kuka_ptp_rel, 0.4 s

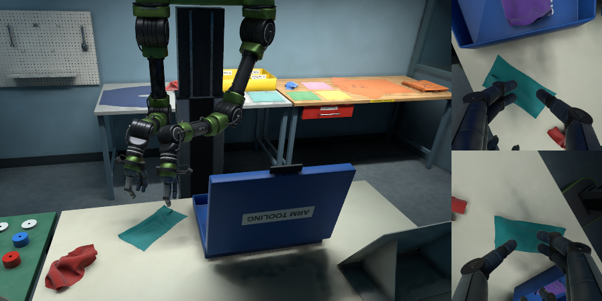R joints 14 -13 120 -12 -69 -161, 426 -326 150, 0 1 -100, -85 53 0, 31, tips 0 -25 145, 12 24 146, -12 24 147. L joints -50 25 74 -23 -66 -143, 496 -207 150, 0 1 -100, 96 -28 0, 30, tips 0 24 145, 12 -23 146, -12 -23 146. Torso joints 743. Base. Camera 1542 -256 864, -87 21 -44, 22 98 3

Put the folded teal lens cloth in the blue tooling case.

R: PTP_REL {A1 -3.79, A2 -1.14, A3 -7.54, A4 -6.46, A5 6.41, A6 12.76}
L: PTP_REL {A1 0.09, A2 1.33, A3 -10.63, A4 8.84, A5 13.91, A6 -14.00}
L: GRIP(32.1)
L: SET_thumb({thumb_x 0.0, thumb_y 5.2, thumb_z 0.7})
L: SET_index({index_x 0.0, index_y -4.3, index_z 1.7})
L: SET_middle({middle_x 0.0, middle_y -3.3, middle_z 1.7})
